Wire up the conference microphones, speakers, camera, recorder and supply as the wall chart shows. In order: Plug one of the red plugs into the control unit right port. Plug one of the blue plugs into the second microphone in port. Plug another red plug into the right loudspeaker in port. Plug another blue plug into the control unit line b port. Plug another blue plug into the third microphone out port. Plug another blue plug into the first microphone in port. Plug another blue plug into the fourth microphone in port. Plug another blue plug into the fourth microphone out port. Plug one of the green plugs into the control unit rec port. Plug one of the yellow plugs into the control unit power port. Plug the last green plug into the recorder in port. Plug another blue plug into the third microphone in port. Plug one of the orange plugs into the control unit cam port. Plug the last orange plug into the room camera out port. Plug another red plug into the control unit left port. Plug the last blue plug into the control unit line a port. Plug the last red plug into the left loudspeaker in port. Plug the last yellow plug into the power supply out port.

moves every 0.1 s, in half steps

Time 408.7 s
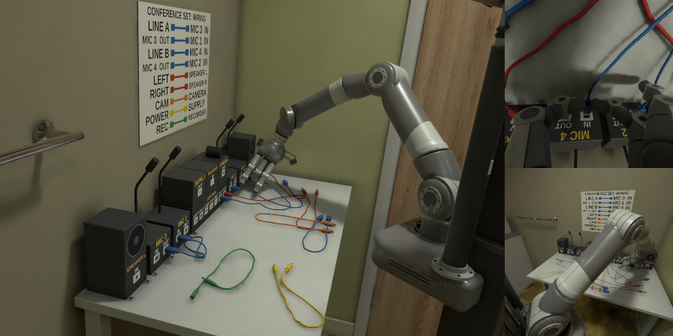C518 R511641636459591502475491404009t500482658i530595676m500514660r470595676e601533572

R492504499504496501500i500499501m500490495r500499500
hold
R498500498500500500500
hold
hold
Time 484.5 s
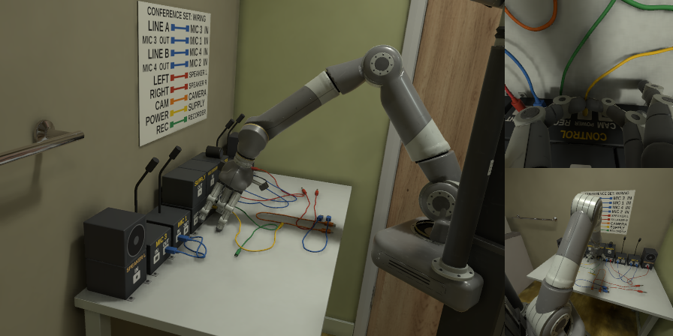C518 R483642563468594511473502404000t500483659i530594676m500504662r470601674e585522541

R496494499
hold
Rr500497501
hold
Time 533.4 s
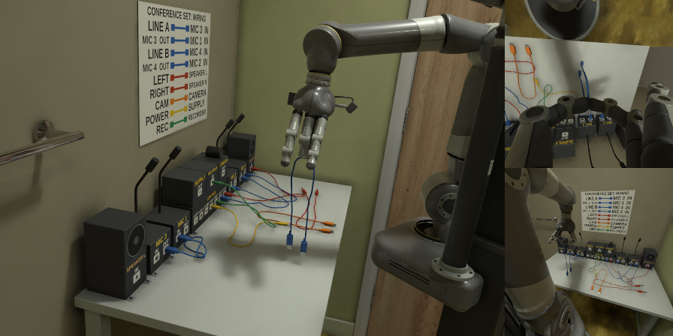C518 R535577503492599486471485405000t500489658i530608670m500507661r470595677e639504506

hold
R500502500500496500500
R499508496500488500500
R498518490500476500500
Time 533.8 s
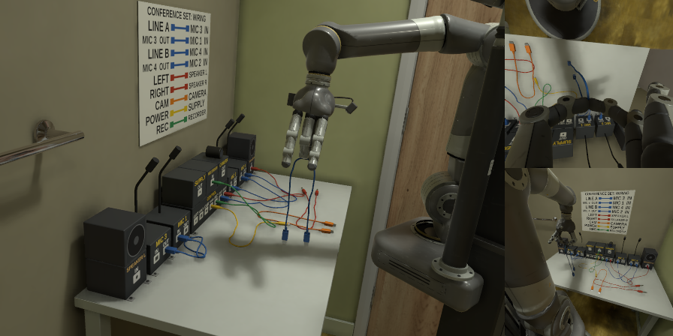C518 R535578502492599486475485404000t500489658i530608670m500507661r470595677e638503506

R497526481500466500500
R494530475500464500500
R491534468500468500500
R488536458500478500500
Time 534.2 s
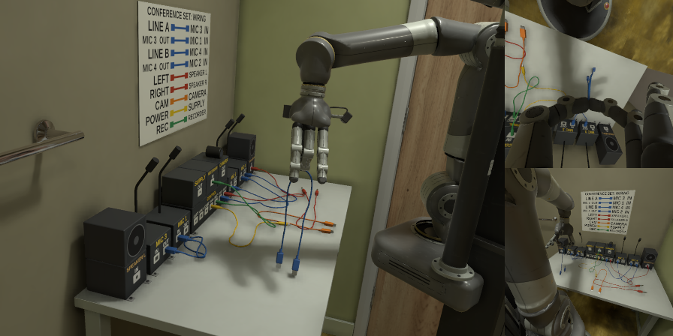C518 R533585497497599485501485401000t500489658i530608670m500507661r470595677e634503507

R485534449500490500500
R484536447
R484540445498500502500
R485542441
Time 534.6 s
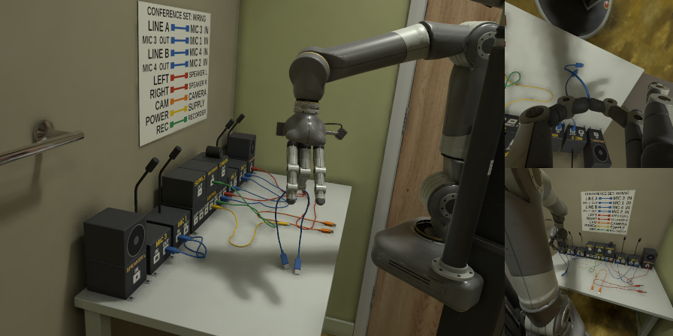C518 R530593485498599484505485401000t500489658i530608670m500507661r470595677e627503507

R483544439499500504500
R481546439
R483546439499500504500
R483548439
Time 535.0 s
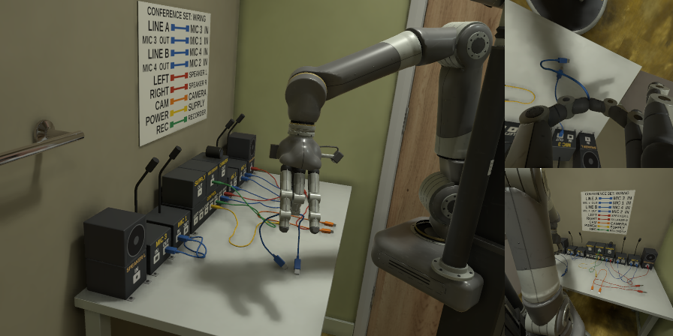C518 R526604471496599485506485401000t500489658i530608670m500507661r470595677e619504507

R485550441499502504500
R484552445499504506500
R488556448497508506500
R489560450497510504500
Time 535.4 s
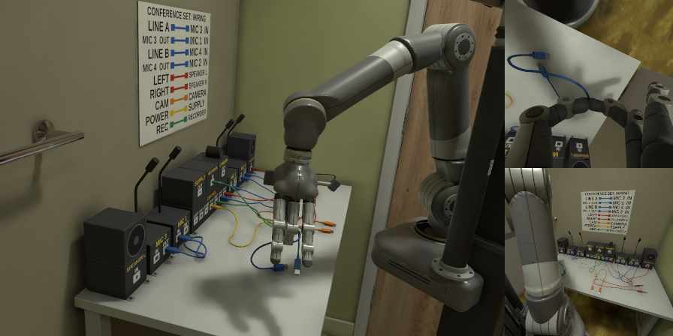C518 R522616459493599485503485401000t500489658i530608670m500507661r470595677e609506506

R489562452499512504500
R489562454499512506500
R490560458499512506500
R493558465501512504500
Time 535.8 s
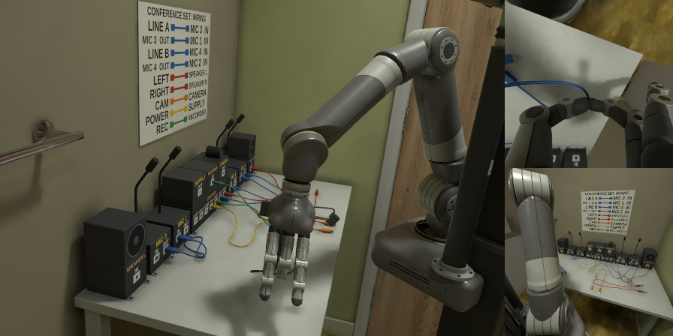C518 R520630448489598485495485401000t500489658i530608670m500507661r470595677e599510502

R496554471503512505500
R498550475506510503500
R499548480506510503500
R496546483506510503500
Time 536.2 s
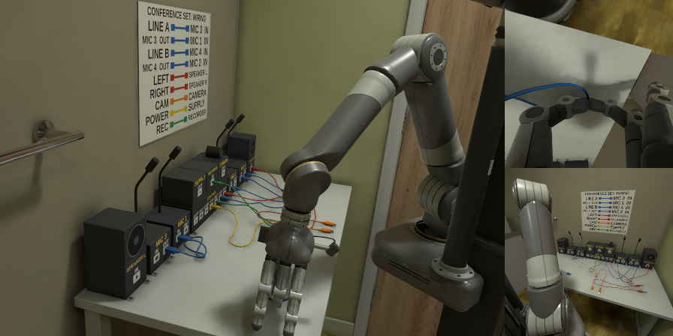C518 R519641442487599490486489402000t500489658i530608670m500507661r470595677e591514496

R498538486506508503500
R499526490
R501512494502502502500
R500504500
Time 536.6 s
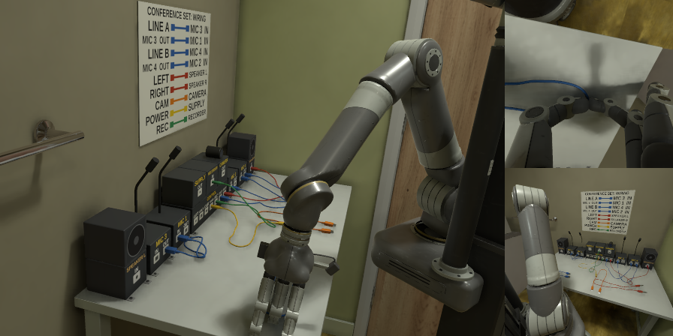C518 R518648440485599494482491402000t500489658i530608670m500507661r470595677e588516492

hold
R500500500
hold
hold
Rt500509494i500504497m500484489r500508496
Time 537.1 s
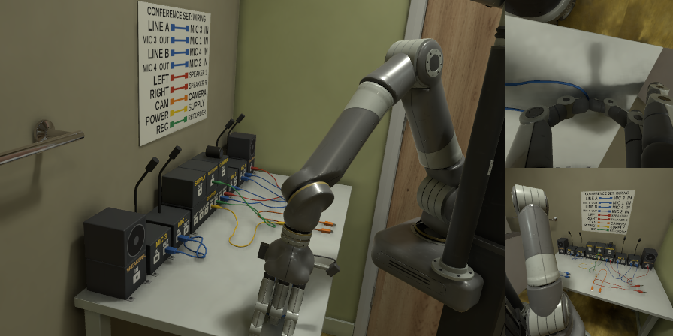C518 R518648440485599494482491402000t500489658i530608670m500507661r470595677e588516492

Rt500498498i500506496m500499496r500517491
Rt500491501i500513490m500510499r500528482
Rt500490500i500513490m500512499r500523484
Rt500491501m500512501r500513490
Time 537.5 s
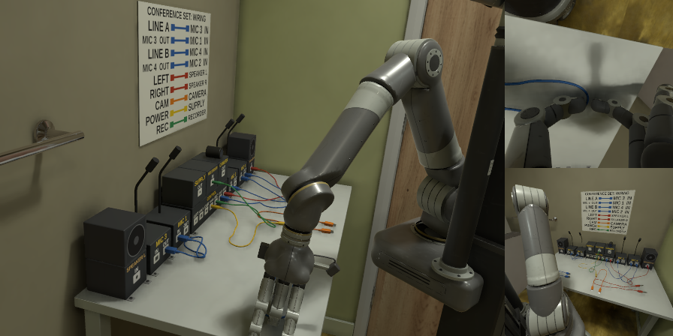C518 R518648440485599494482491402011t500482658i530620661m500516659r470621660e588516492

Rt500496500i500505495m500506501r500506495
Ri500504496m500501501
Ri500504496
Ri500503497
hold
R500496502
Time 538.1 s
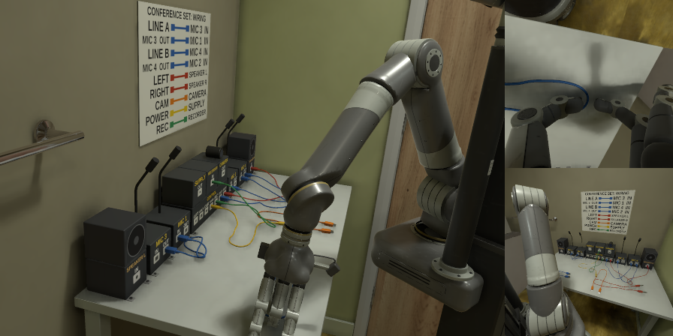C518 R518648440485599494482491402016t500479657i530619662m500518660r470624657e588516492

R501492504i500503497
R501484506i500506494
R501476508
R501464510i500507494
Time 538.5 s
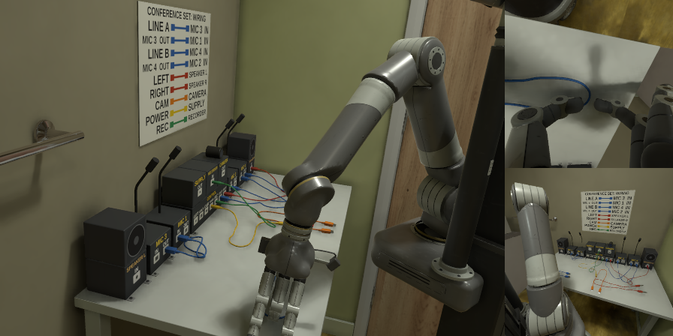C518 R518644441484599494483491402016t500479657i530618662m500518660r470624657e590515493

R501456508
R501454506i500503497
R501458504i500503497
R500470502
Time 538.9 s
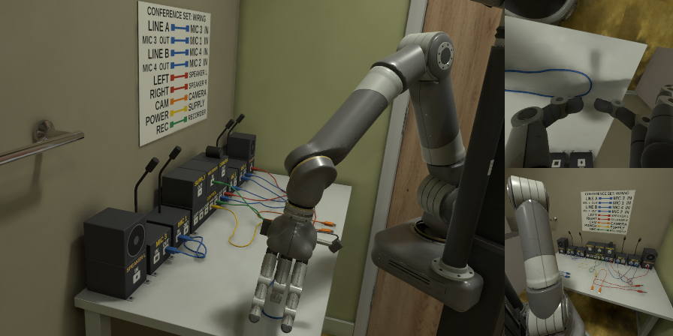C518 R519635443484599494482491402016t500479657i530621660m500518660r470624657e595512496

R500486502i500505496
R500496502
hold
Ri500501499
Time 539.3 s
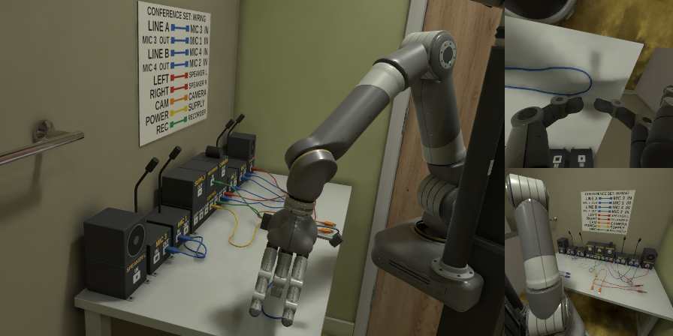C518 R519633443485599494482491402016t500479657i530625657m500518660r470624657e596511496

hold
Rt500498501m500502500
R500500502500502500500
R501498506500506500500t500498500
R502498512502514502500
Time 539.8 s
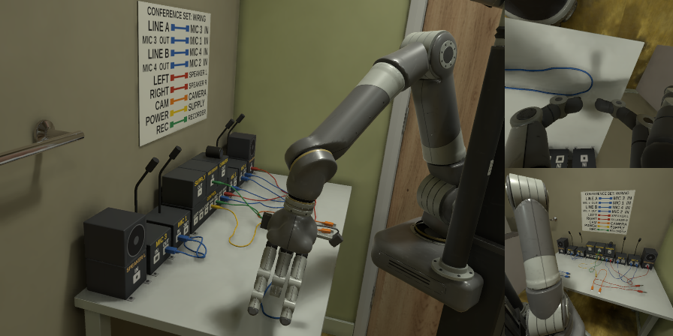C518 R519633444484599495479491403019t500478658i530625657m500520660r470624657e597511497

R503496521502524502500
R505496531502534502500
R506494541503544505500
R509492550505554505500
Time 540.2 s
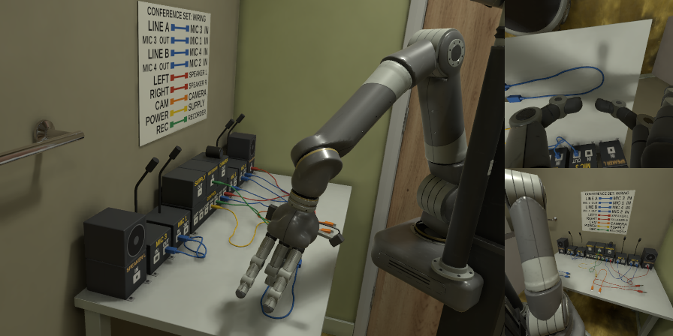C518 R520632452481598502451492413020t500477658i530625657m500520660r470624657e601510497

R508492554506558503500
R508494556508560503500
R508494556508562503500
R508492556508562503500
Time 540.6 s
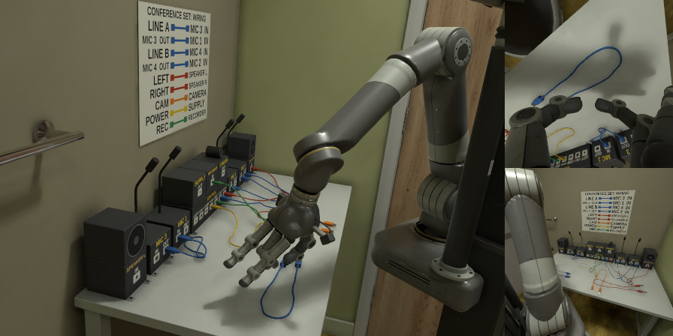C518 R522630465483597515417494445020t500477658i530625657m500520660r470624657e604508497

R508492558508562501500
R508492558508562499500
R510492558508562499500
R510494558509562497500e489506490
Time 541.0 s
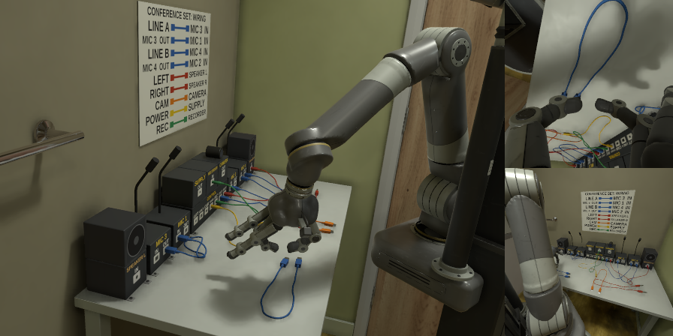C518 R524628478493596527401496490020t500477658i530625657m500520660r470624657e604509497

R510494558509562497500
R506496552509558497500
R507500550507554497500
R506506541505544497500
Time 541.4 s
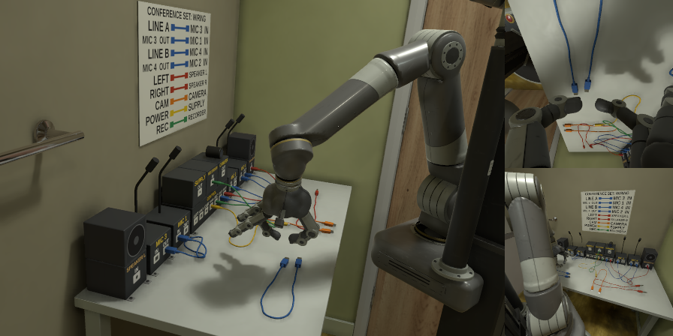C518 R526628490508595531406497533020t500477658i530625657m500520660r470624657e600510496

R505512533505534497500
R503514523503522496500
R502514512502512498500
R501510504
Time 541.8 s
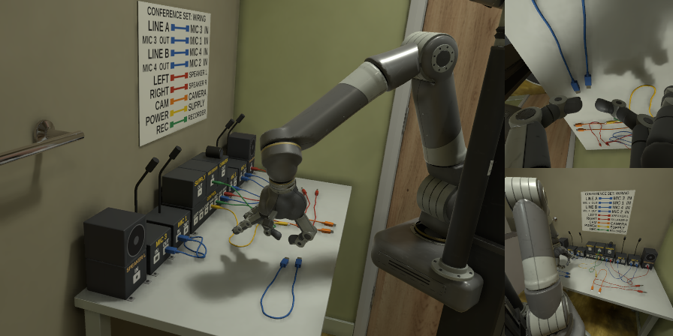C518 R527631494515594531412498548020t500477658i530625657m500520660r470624657e596512495

R500504500500500500500
R500502500
hold
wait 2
R500502500
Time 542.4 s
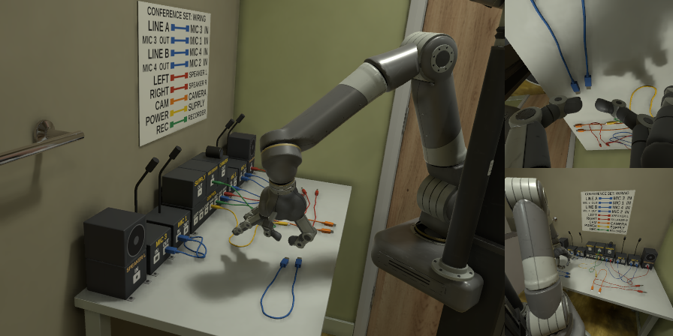C518 R527631494515594531412498547020t500477658i530625657m500520660r470624657e596512495

R500506500
R500518498500498500500
R501528496500496500500
R499538496500496500500
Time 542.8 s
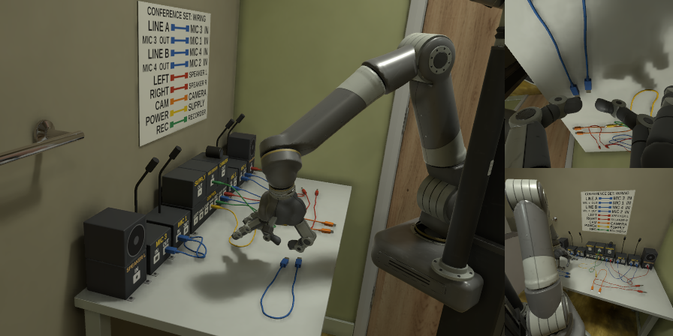C518 R527635494515594531411498546020t500477658i530625657m500520660r470624657e594513494

R499544496500496500500
R501542496498496502500
R500538498
R500530500500498500500
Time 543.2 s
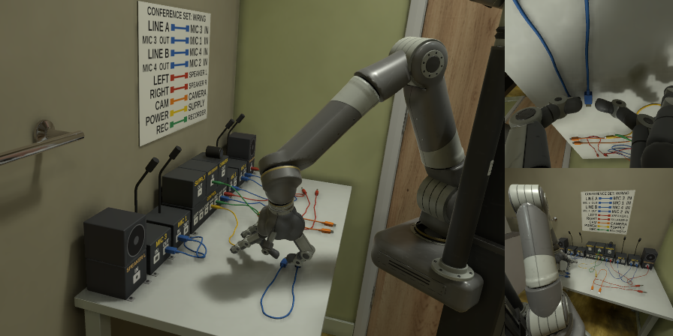C518 R527644493513594531410498544020t500477658i530625657m500520660r470624657e589515493

R500526500
R500518500
R502512502
hold
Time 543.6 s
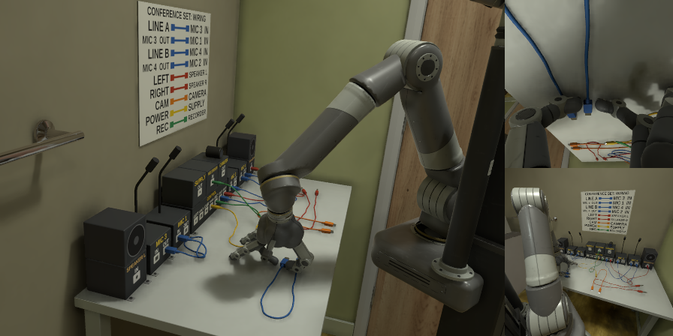C518 R527649493513594532410498543020t500477658i530626656m500520660r470624657e587517492

R500504500
Ri500498502
hold
Rt500500501
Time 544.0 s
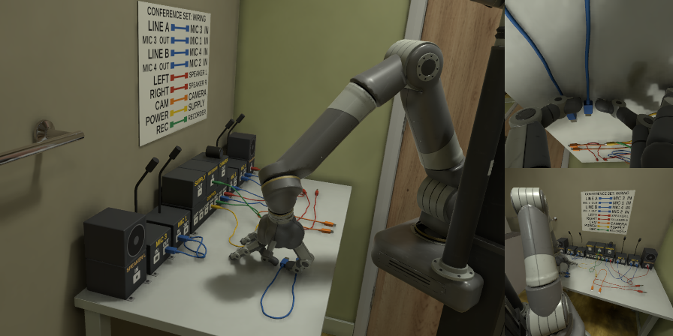C518 R527649493513594532410498543020t500477657i530626656m500520660r470624657e587517492

Ri500499500
Rt500504501i500498501m500496500
R500504502t500505501i500499501m500495500
Rt500504500m500495500
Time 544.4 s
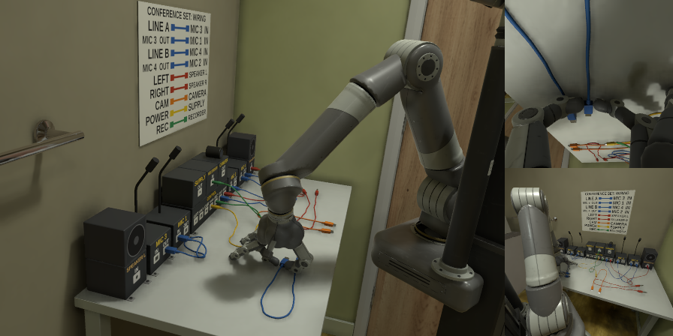C518 R527649493513594531410498543013t500481658i530626655m500517660r470624657e587517492

Rt500503500m500495500
Rt500499500i500498502m500498499
Rt500502499i500496504m500494497r500498502
Rt500505497i500492507m500490494r500494505
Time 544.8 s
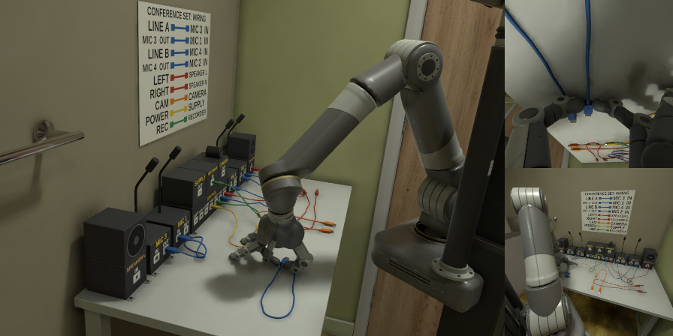C518 R526649493512594532410497543011t500481657i530626656m500515660r470624658e587517492

Rt500506497i500491508m500489494r500490508
Rr500491507
R502502502i500491507r500492506
Ri500490508r500492505
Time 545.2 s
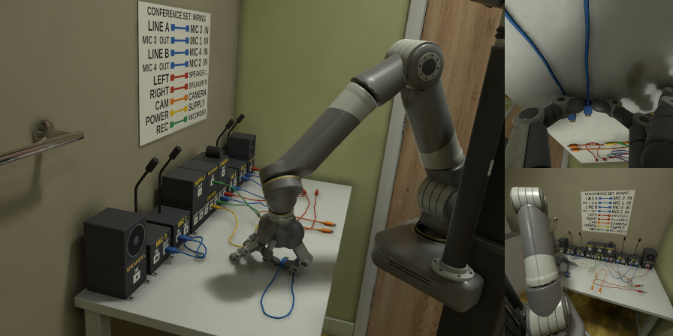C518 R526649493511594532410497543010t500482657i530624658m500514659r470613666e588516492

R504504503m500490495r500492505
Rt500506497i500493506r500492505
Rr500492505
Rr500492505
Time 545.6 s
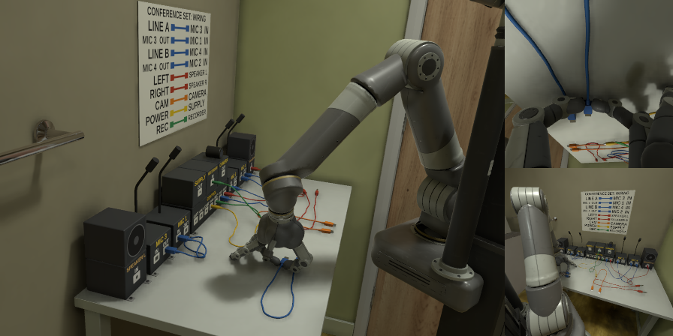C518 R526649493511594532410497543009t500482657i530624658m500514659r470604672e588516492

hold
hold
R504502503
R504498503
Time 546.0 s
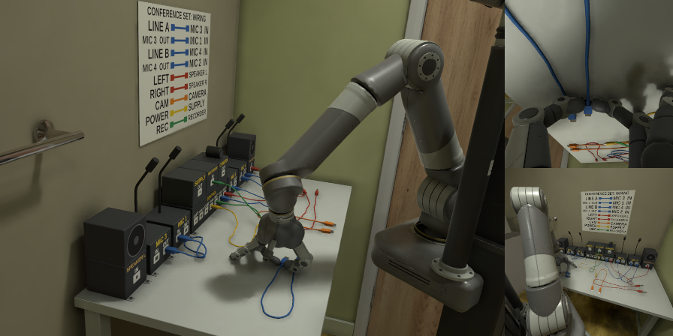C518 R526649493512594532410497543009t500482657i530624658m500514659r470599675e588516492

R502494500
R502488500500500498500
R502480500502492502500i500492506r500499500
R500472500503482507500t500505498i500492506m500491496
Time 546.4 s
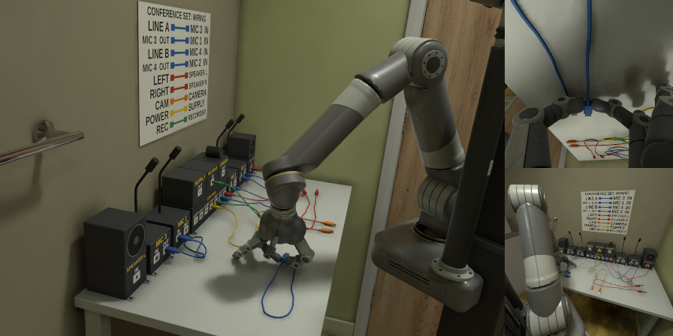C518 R526645493509594533408495539009t500482657i530616665m500514659r470598675e590515492

R500466498504472513500t500503499i500492506m500494498r500499500
R501466496506468517500i500492505m500495498r500499500
R500474498506476513500i500492505
R500486500503486507500t500503499i500496503r500500499
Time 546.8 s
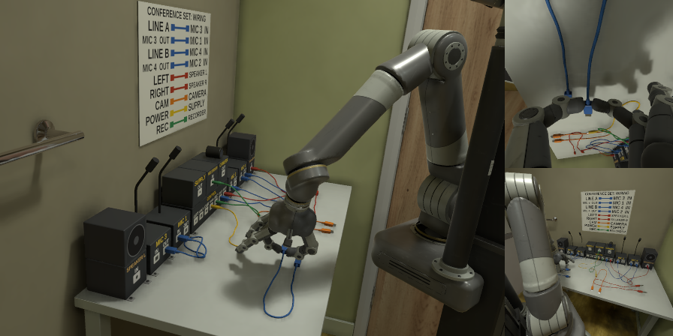C518 R526639493492593537403484519010t500481657i530606671m500514660r470597675e600510494

Ri500495502r500502499
Ri500498501
Ri500501499
Ri500498501r500501500
Rt500504498i500498501m500494497r500501499
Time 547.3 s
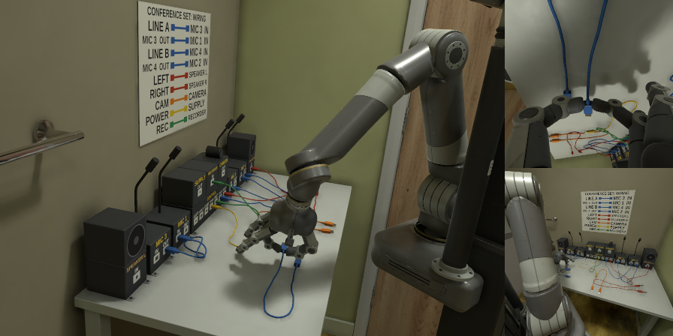C518 R526639493492593536403484518010t500481658i530605672m500514660r470599674e601510495

R500500500500498500500t500506497m500491495r500499500
R498500500500492500500i500496502r500497501
R496498501500482502500t500506497i500496502m500490495r500497502
R493496503500472502500i500495502r500497502
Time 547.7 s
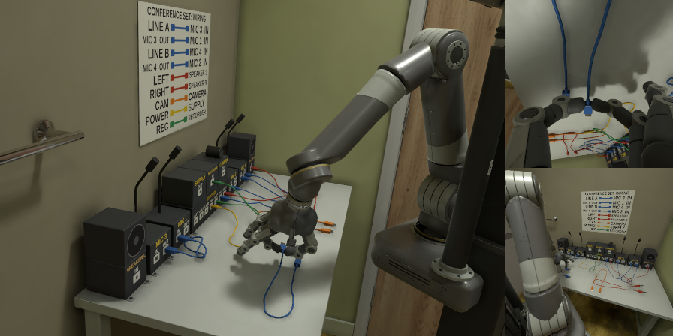C518 R525639493489593536402484511009t500482657i530600674m500514660r470598675e602509495

R491496505500458500500t500507497i500496502m500489494
R485496504500446500500t500508496i500496502m500487493r500498501
R476496500500440500500t500509496m500485492
R464496497500438500500t500510494m500483490
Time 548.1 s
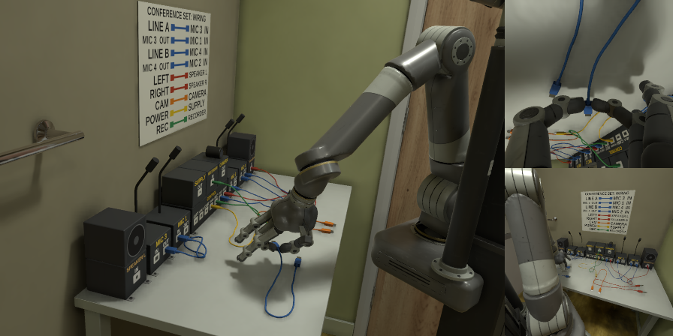C518 R521638493476593529405484473009t500482658i530596676m500514660r470596676e607508499

R449498490500442500500t500511494m500481489r500499500
R436498482500448500500t500513493m500479487
R423498476500454500500
R413498471498460500500
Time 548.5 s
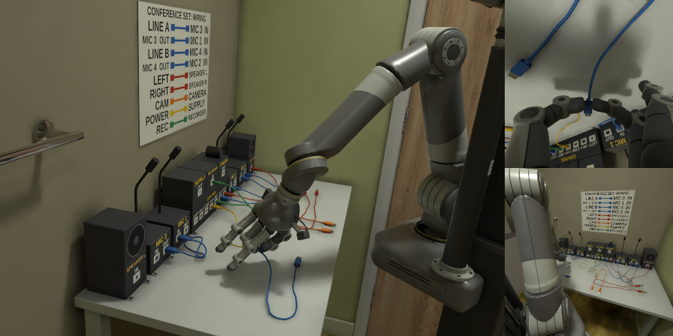C518 R507637489467593517424485437009t500482658i530595676m500514660r470594676e602509500

R409498470498462500500i500499500
R408498468500462500500
R408500468500462500500
R410500468500464500500e436532507
